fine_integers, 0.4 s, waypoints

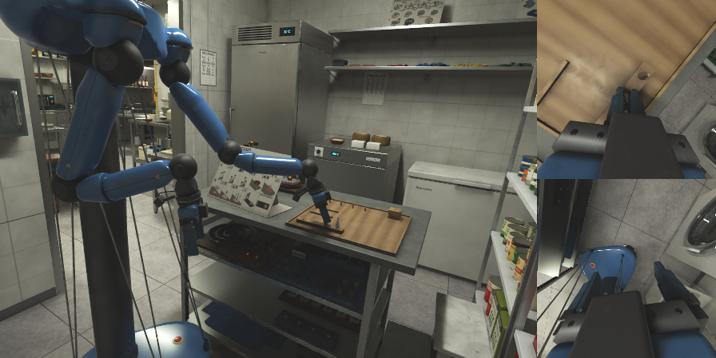R 269 -215 963, 15 0 -99, 8 -100 1, 94. L 707 153 911, 41 -1 -91, -3 -100 -1, 14. Base. Camera 477 -1017 1383, -1 96 -26, 100 3 5
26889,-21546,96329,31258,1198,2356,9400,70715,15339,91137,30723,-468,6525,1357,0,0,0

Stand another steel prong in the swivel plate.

26861,-21544,96340,31258,1198,2362,9400,74101,21612,103677,30776,-191,6446,40,3,5,1
